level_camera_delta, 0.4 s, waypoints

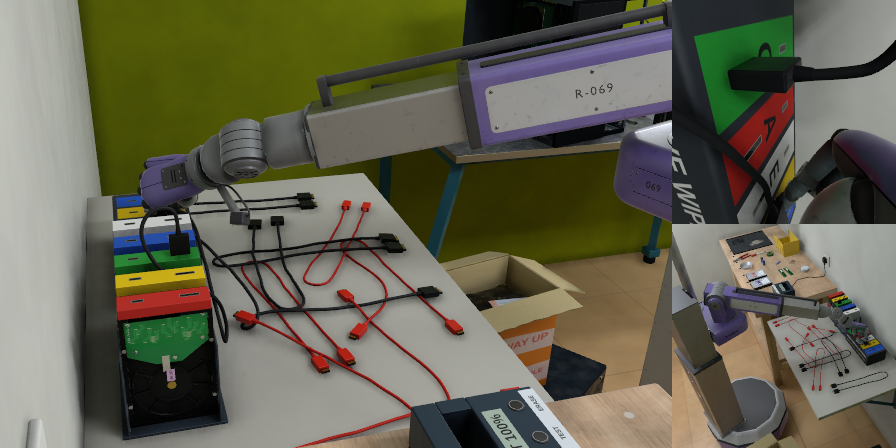R -263 513 1124, -19 63 75, -96 3 -27, 2, tips 15 33 121, 15 67 123, 7 33 70, -8 29 64, -17 31 56. Base. Camera 604, 1 43 90, 100 -2 0

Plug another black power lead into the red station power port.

R500499500508499502498t502516494i502484496m500500500r500500500l500499501 B500500500
